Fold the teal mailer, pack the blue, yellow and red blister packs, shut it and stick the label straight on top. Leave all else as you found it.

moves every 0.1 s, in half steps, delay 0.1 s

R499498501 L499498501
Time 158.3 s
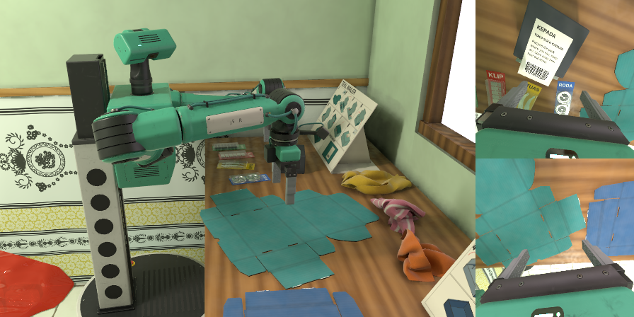C522 R526618495500600499519499402110e439571465 L527640630500600501519501402110e503624711

R499494501 L499496501
R496488501e503492500 L499488501e501490499
R496478501e503480500 L496478501e500480500
R497468503e504470499 L496470501e500472500
R499460501e504464499 L499462501e500464500
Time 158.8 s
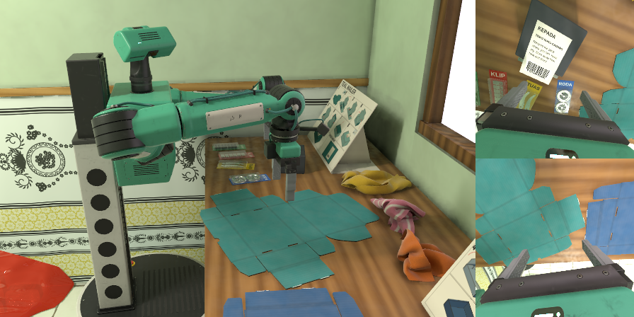C522 R526615495500600499519499402110e438569466 L527637630500600501519501402110e503621711

R499454501e504460499 L499454501e501458499
R497446500e504456502 L499446501e502452496
R496448501e504456502 L497448500e502454496
R497450503e504458502 L497452503e501456499
R497458503e506462500 L497458503e501462499
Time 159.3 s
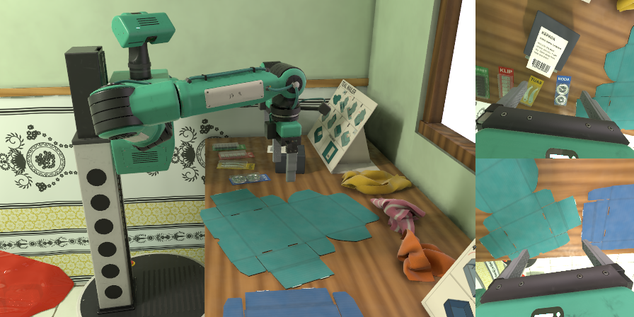C522 R526602495500600499519499402110e438557466 L527624630500600501519501402110e503610711

R497462503e504464499 L499462501e501464499
R497460500e504462499 L497460500e500462497
R497456500e504458499 L497456500e501458499
R497454503e504456499 L497454503e500456500
R497452503e506456500 L497454503e500456500
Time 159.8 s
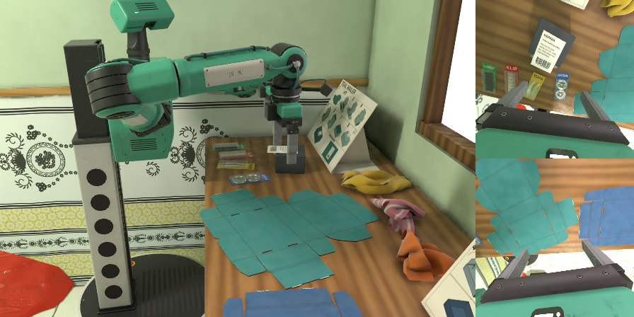C522 R526591494500600499519499402110e439546466 L527613630500600501519501402110e503599711

R497456503e504458499 L497458503e500458500
R496454501e503456500 L499454501e501456499
R497454500e503458500 L499456501e501456499
R499454501e506460500 L497456500e501458499
R497460503e506462500 L497460503e501462499
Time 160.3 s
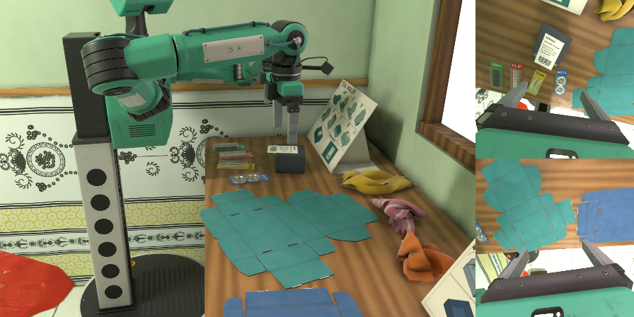C522 R526579494500600499519499402110e438534466 L527602630500600501519501402110e503587711

R497460503e504462499 L497458503e500462497
R496458501e504460499 L497458503e500460497
R496452501e504456499 L497454500e500456497
R496450501e506456500 L497452500e501454499
R499452501e506458500 L497454503e501454499
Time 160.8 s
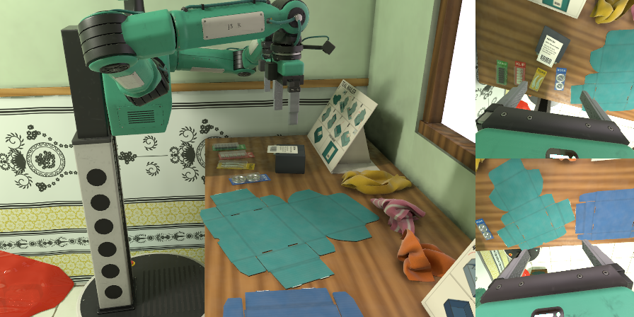C522 R526568495500600499519499402110e438523466 L527590630500600501519501402110e503576711

R499458501e506460500 L497458503e500460500
R497460503e504460499 L499460501e500462497
R496464501e504460499 L499464501e499462499
R496472501e504468499 L496472501e499468501
R497482503e504482499 L496482501
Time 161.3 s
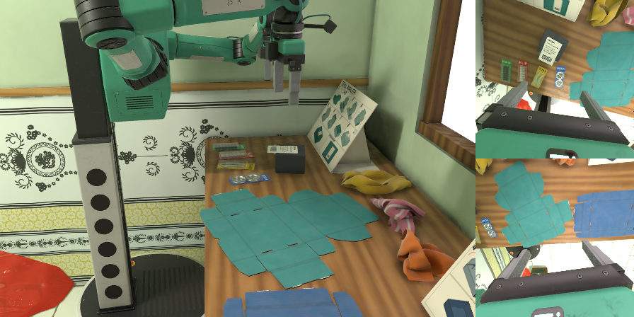C522 R526558494500600499519499402110e438512466 L527580630500600501519501402110e503564711

R497490503
hold
hold
hold
hold
hold
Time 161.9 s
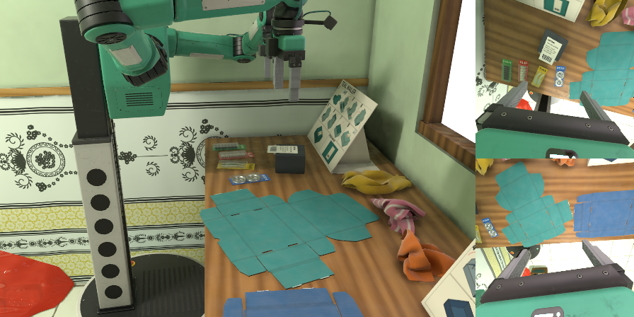C522 R526556495500600499519499402110e438509465 L527578630500600501519501402110e503562711

B499496501
B497490502
B494482504
B491475506
B489468508
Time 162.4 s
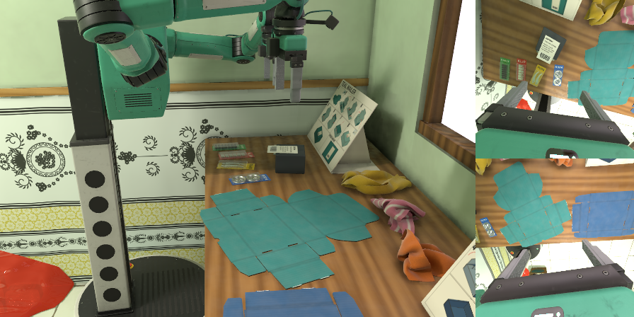C522 R527556491500600499520499402110e439509461 L527579626500600500520500402110e502562707

B487462510
B485456511
B483451512
B482446513
B481441514
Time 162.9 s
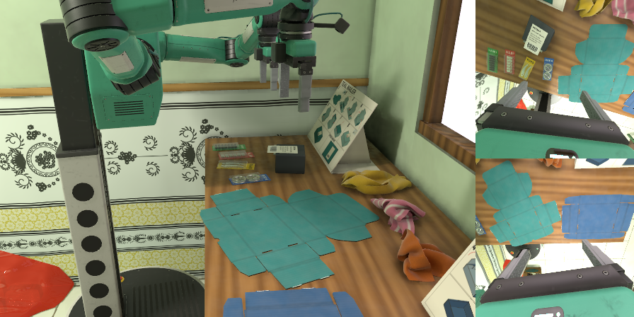C522 R529556471500600499524499403110e442509440 L523578606500600500523501403110e495562688

R497498500 B480438515
B479435516
B478433517
B477432517
B477433516
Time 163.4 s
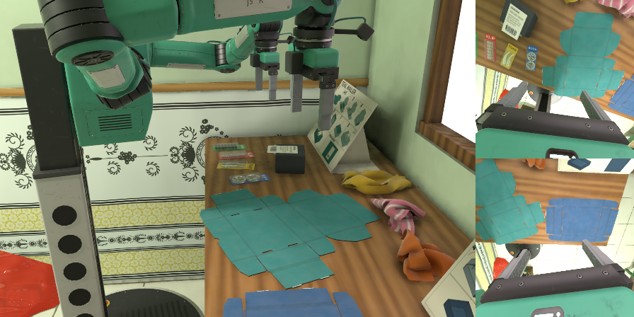C522 R533556442500600499530499405110e448509407 L519578577499600501529501404110e487562658

B478433516
B479434516
B479436516
B480440515
B481443514
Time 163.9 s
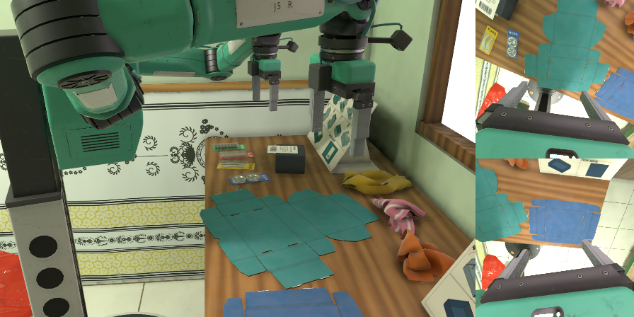C522 R540556413500600499536499407110e457509373 L518578547499600501535501406110e480562626

B482448513
B484453511
B486459510
B488465509
B491471507
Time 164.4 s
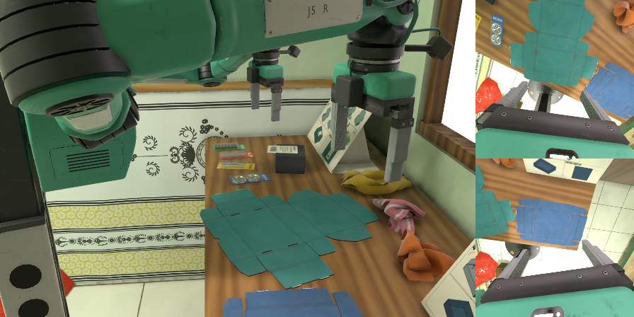C522 R545556392500600500540499408110e464509347 L517578525499600501539501408110e476562601

B493478505
B495486503
B498493502
hold
hold
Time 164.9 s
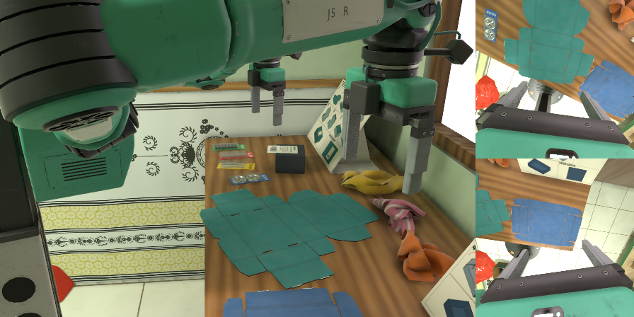C522 R547556385500600500541499409110e468509338 L517578518499600501540501408110e475562592

hold
hold
L474532508506526497500e484486529
L450566520510554496500e467464556
L435586531511570495500e455450569
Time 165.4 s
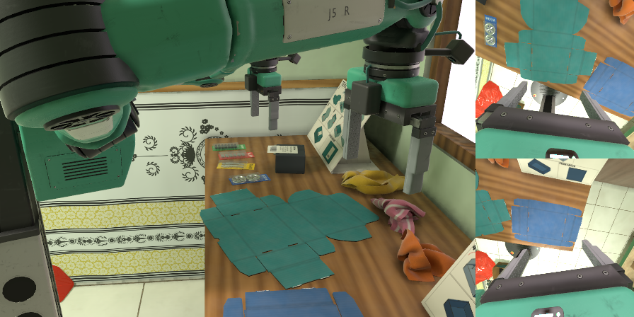C522 R547557385500600500541500409110e468509338 L514584519501600503528503404110e474560594

L431594532511576495500e457458560
L430598530513576496500e462498544
L431598529513576496500e461530540
L433598528513578496500e459536538
L433598528514578495500
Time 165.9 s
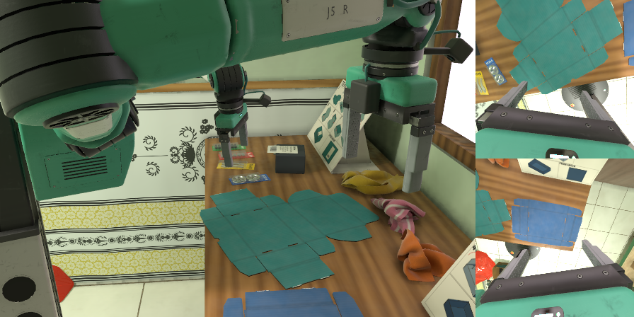C522 R547556386500600500541499409110e468509338 L496610527511599511460514410110e463556609

L431598526514576495500
L433600525511574495500e451550530
L444606522510562496500e453556525
L458608517509544497500
L477586508504524499500
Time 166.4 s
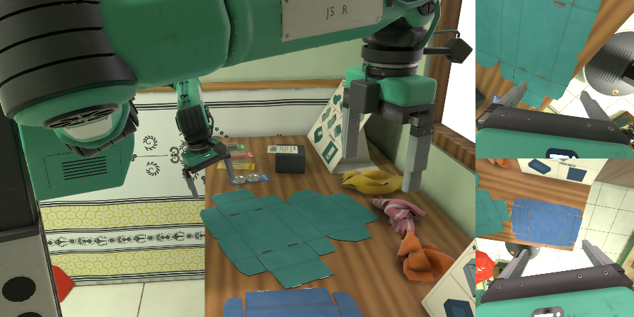C522 R547556386500600499541499409110e468509338 L480638534522597511414525455110e450568617

L491556503
L499526501
L499506501
hold
hold
hold
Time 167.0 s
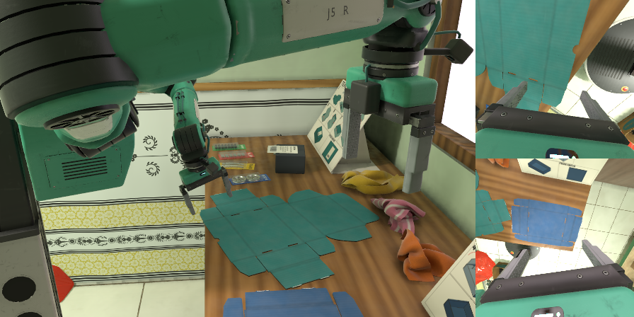C522 R547556386500600499541499409110e468509338 L479649535523597510412526461110e447575618

hold
hold
L496496501
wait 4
R500502500499498499500
R504512499497496497500
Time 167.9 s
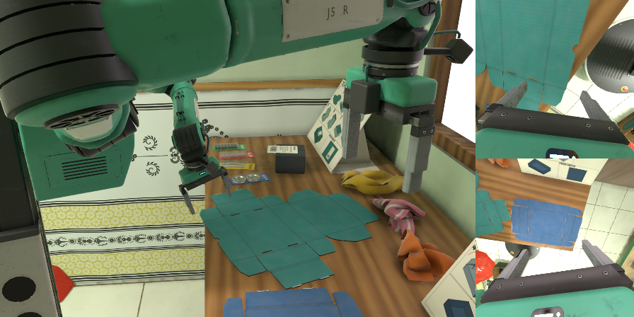C522 R547556386501600499541499409110e468509338 L479648535523597511412526460110e447575618

R510522499496494496500
R514530498495490494500
R520540495492486491500e514510500
R523550495489484488500e514510500
R526556495488480487500e517512501
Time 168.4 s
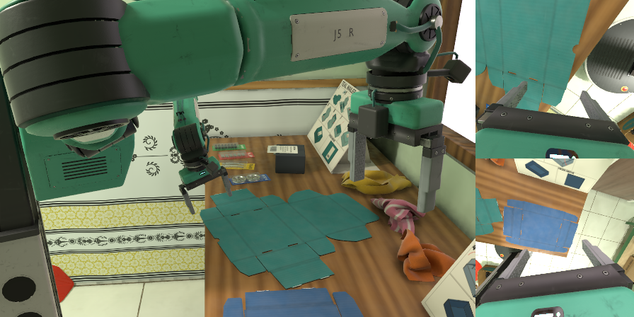C522 R552565385506600494549492413110e470511337 L479648535523597511412526460110e447575618

R530564497488474487500e520518501
R531570498486470485500e521522499
R530576502485464484500e523530498
R529580508484458483500e523528498
R528586518485452481500
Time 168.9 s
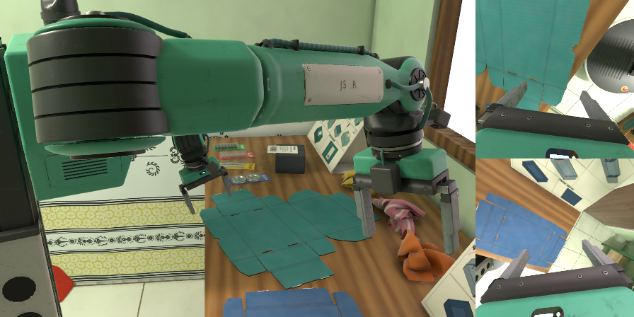C522 R561584385522596486569474432110e475516337 L479648535523597511412526460110e447575618

R530588535491448478500
R538588563501448472500
R547578596512448466500
R550564618521446461500
R550548629521444455500
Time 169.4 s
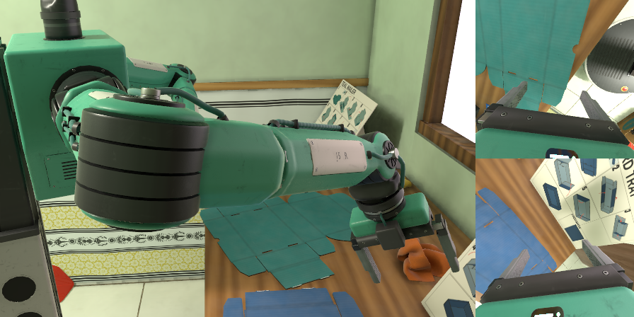C522 R572607401549587502583454470110e482531336 L479648535523597511412526460110e447575618

R544532640520440451500
R537518644516436447500e528614515
R536502637506434439500e532602525
R534488635495434433500e537594534
R524484639488434429500e543592545
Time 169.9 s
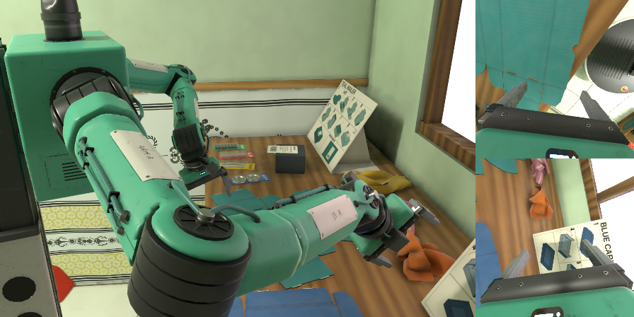C522 R584613437569555547559419507110e490559339 L479648535523597511412526461110e447575618

R507484650484432425500e548584554
R484484661481430422500e552580564
R460484670481428419500e554574572
R438490674480428417500
R418496673478426416500
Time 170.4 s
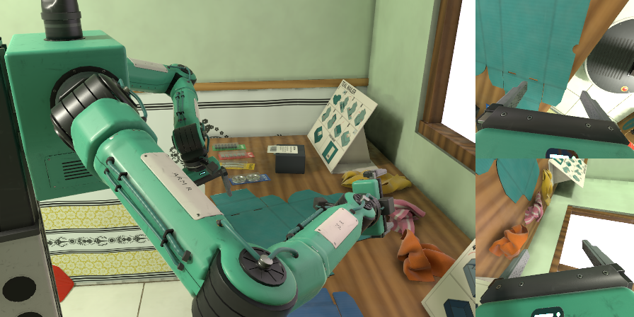C522 R581610479552519583477409536110e502581354 L479648535523597511412526460110e447575618

R400506668479424413500e564538594
R386518656477422412500e562528598
R378532639477422412500e561518602
R379542619476420413500e559504604
R384554598477420414500e555496605
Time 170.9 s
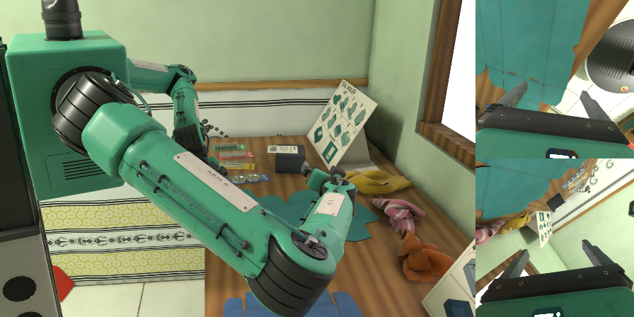C522 R553616520498518598405468504110e519590378 L479648535523597511412526460110e447575618

R396562576476422416500e551486603
R411568557476424419500e546478602
R431572538475426421500e541472602
R453572523474428426500e535468599
R474566511472430430500e528466591
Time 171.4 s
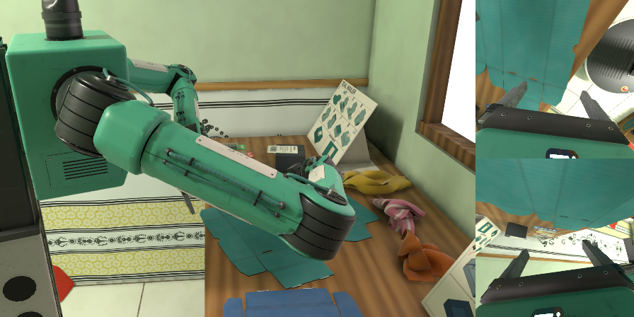C522 R530635536462556573428532438110e531586404 L479648535523597510412526460110e447575618

R493558501472436433500
R511546495472440438500
R524536491472446444500e513462575
R534526490473452448500e509466568
R540516490475456453500e505468561
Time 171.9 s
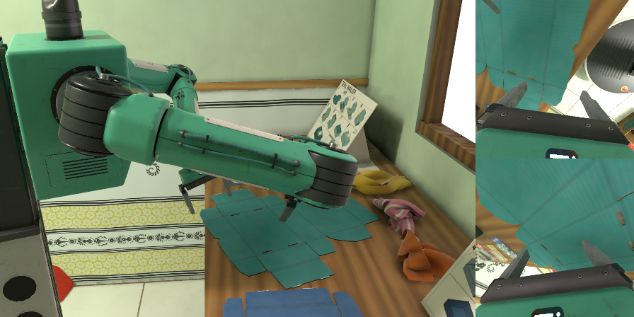C522 R532649536474590534496534406110e537576426 L479648535523597510412526460110e447575618

R544504491476462457500e504466557
R543498493477468461500e501472548
R538494494480474467500
R533492494484480474500
R527490497489484480500
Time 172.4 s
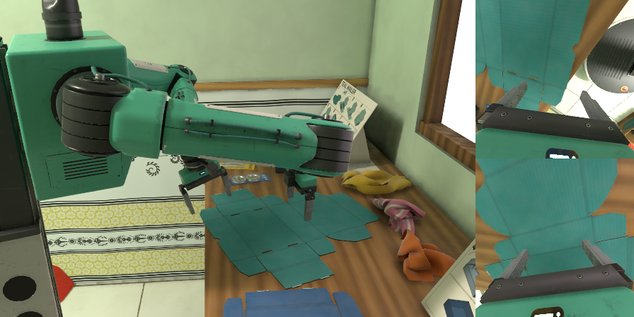C522 R544650534502599510534509406110e539568439 L478648535523597510412526460110e447575618

R517492498492488486500
R510494499495494491500
hold
R500498497
hold
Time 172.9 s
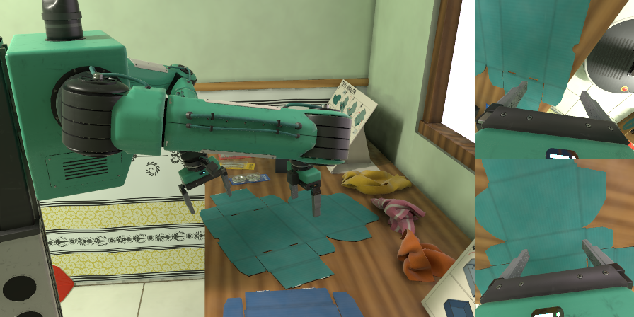C522 R548649534511599505541500409110e539564443 L478648535523597510412526460110e447575618

hold
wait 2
R496498498
hold
R497496497
hold
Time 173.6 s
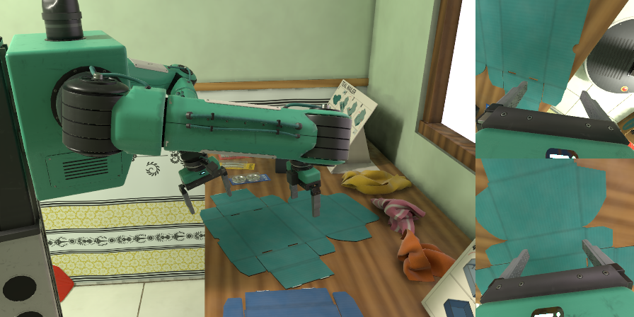C522 R547649534511599505541500409110e539564443 L478648535523597510412526460110e447575618

hold
hold
R502518496499500499494 L492516494508500485480
R502538493499500499490 L482534490517500468460
R502550490 L475546485518500461463
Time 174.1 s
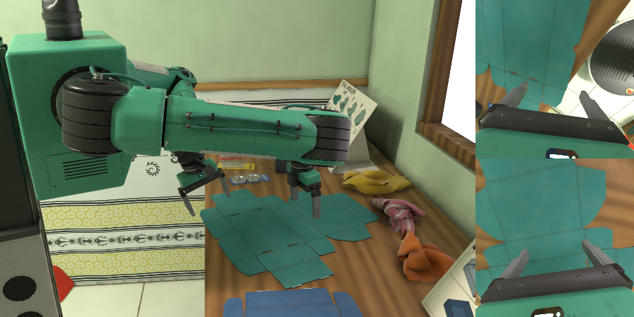C522 R548651533511599504540499409110e539565443 L477651534531594514414534462095e448577617

R503548492501500499500 L478548485517500462480
R502542496 L483550488511500473500e502552468
R499530499 L489550494506500486500e499534479
R497522500 L496544498503500494500e498522489
R499518499 L497536500
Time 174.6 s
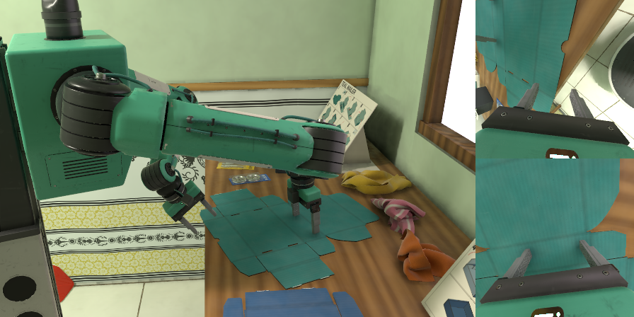C522 R548663532511599505540500409100e537571444 L473664532552582523425557467064e449592608

R499510499 L499518499
hold
L500500500
hold
hold
hold
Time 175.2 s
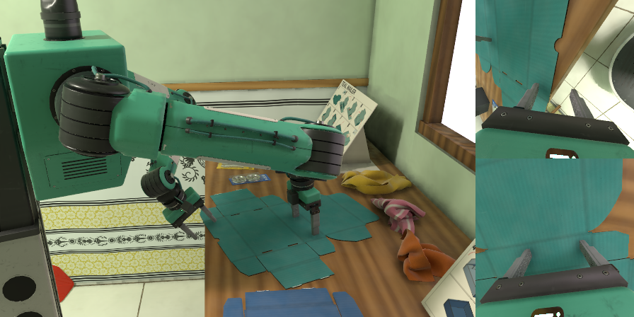C522 R548663532511599505541500409100e537572445 L473668532552582523425557467064e448595607

L494498497
R497508497 L489496494
R484508498 L490496495
R470508498
R451510497
R441510498
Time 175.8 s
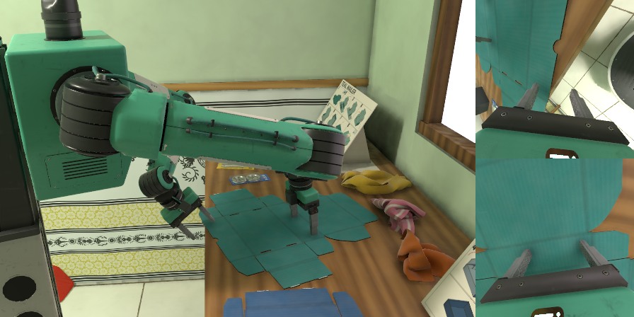C522 R546663532512599505540500408100e537572445 L472667531552582523425557467064e448595607

R445510497
R459510497
R475510496
hold
hold
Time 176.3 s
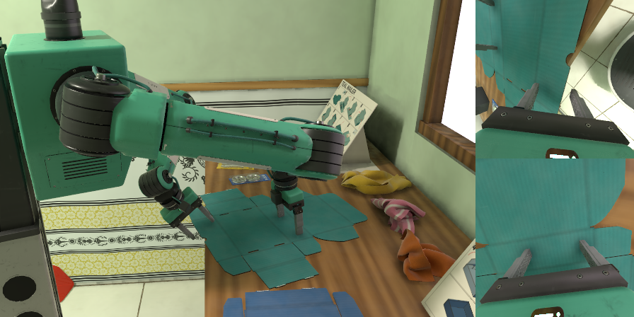C522 R536663532512599505540500408100e537572445 L472667531552582523425557467064e448595607

hold
R492514497 L515498508500502500500
R492518497 L531494515
R492520497494500511500 L524476513
R492520497491500522500 L511454506500500500495e510468513
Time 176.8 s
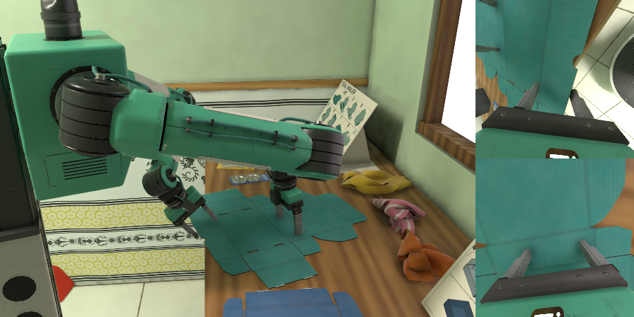C522 R536663532512599505540500408100e537572445 L475667533552582523425557467064e448593608

R492520497489498527500 L510428505499500501500e512454516
R492518497489498524500 L517412506497500506490e511442523
R492518497494500514500 L524406511494500514500e506428530
L532406514491500522490e502416534
L542408518488500528500e493410537
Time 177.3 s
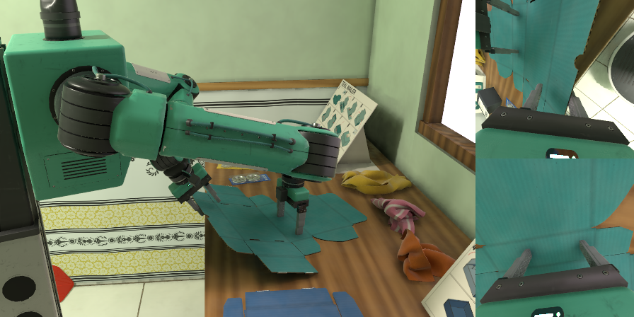C522 R536663533495600498541500409100e535575448 L479648535547586520421552466050e450580614

L547414521486500532494e489414532
L554422526486500532500e488424525
L559432524486500529500e492440515
L556446524487500524500e496456507
L549460520490500518500
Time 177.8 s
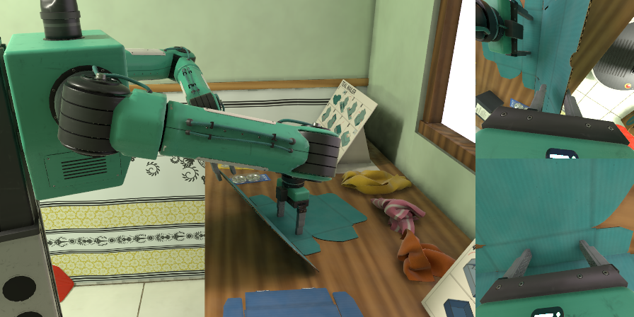C522 R536663533495600498540500409100e535574448 L492627540521597510411524462035e448559621

L529476514495498510500
L504496502
L468524486506500489500
L440548474512500475500
L430564470512500469500
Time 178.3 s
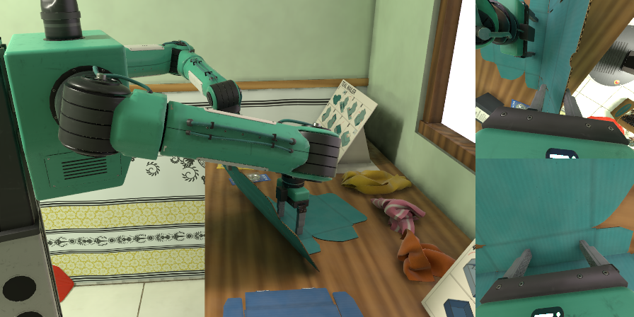C522 R536663533495600498540500409100e535574448 L496624542516598507410517461035e448557621

R492516497 L434576471512500469500
R492508497 L444586476512500472500
R492496497 L453594476512500475505e512586464
R492480497 L462594480511500476500e508582462
R494464497 L468588483511500479500e501576466
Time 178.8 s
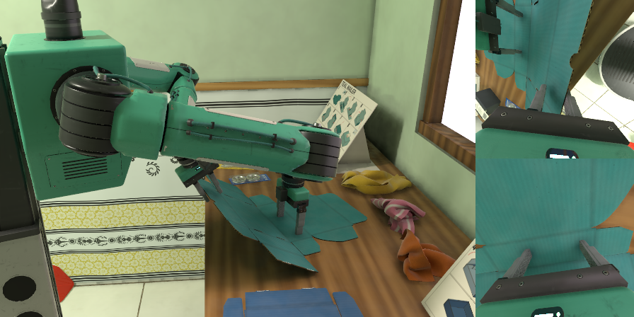C522 R536663533495600498540500409100e536574448 L479645535541589518418545464038e450576615

R492454494 L454556480506500486500e497562470
R482454490500500497489 L438516478499502496495
R471466475503506483500 L449474510481508507500
R460480461508514468478 L470446547468514513491
R450486453511518456500e509482466 L521440566470514509500e399372609
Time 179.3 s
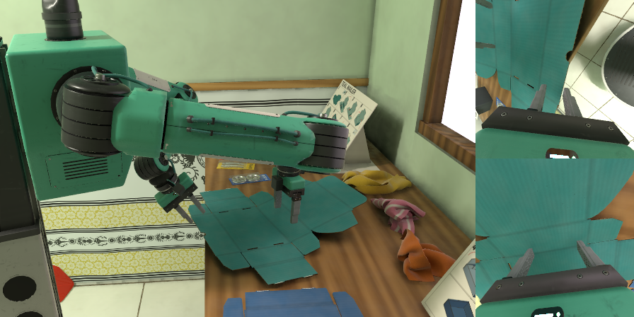C522 R532654530500600499539499408089e538568443 L467655533549586516421551466035e446587614

R448484448513520452488 L573450569482510501491e427384571
R449484443513520452500 L607462567493504496500e461410540
R451486445511520454492 L617468563496502493492e480434519
R449494449511518456500 L617470560497502491500e493446510
R449504455510516464497 L616472561500502492493e504452504
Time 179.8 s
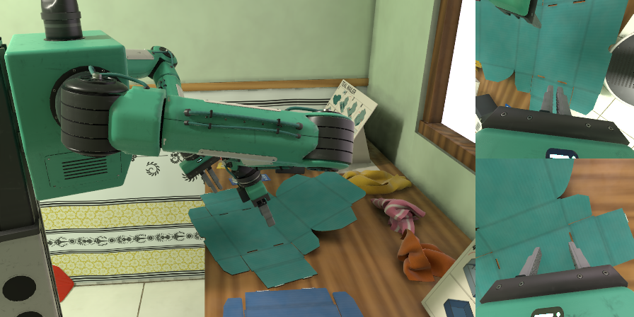C522 R519650516541591506521497402057e539565439 L486643550548588499418545464007e429560631

R456516465506512475500 L617474560500502492500e513458499
R467528474505506485500 L619476559499502493500
R474536481502502493500 L617482557499502493500
R476542487 L617490557497502494500
R480538491 L617494557497502494500e547480477
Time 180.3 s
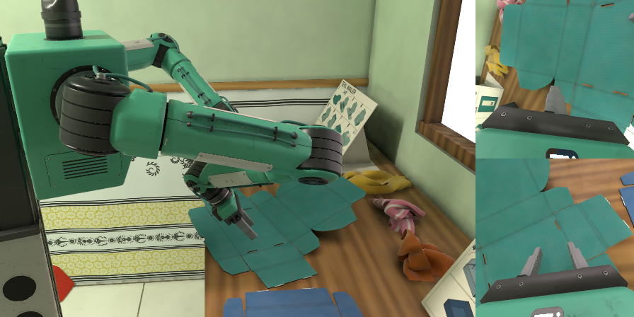C522 R508655508560580507512500401054e536575445 L519638567554584497421550465000e433550631

R485530492 L617496557499502496500
R490528493 L617496554499504496500
R496526496 L616500553499504496500
R499520499500500500500 L614510552496504496500
L608526544492504494500
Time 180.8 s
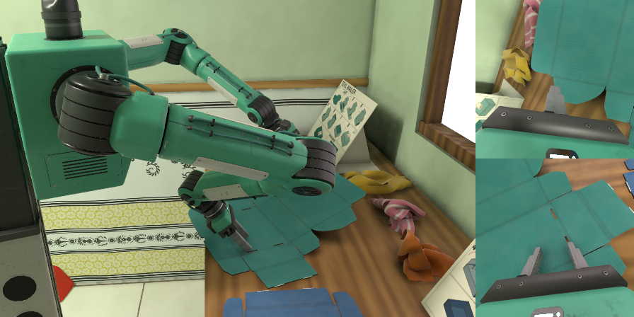C522 R505662506561579507511500401053e534580446 L551637582557582493422552466000e447547623

L578550525487508493500
L539568504486510494500
L516564493489508494500
L507548493490506495500
L503528494494504497500
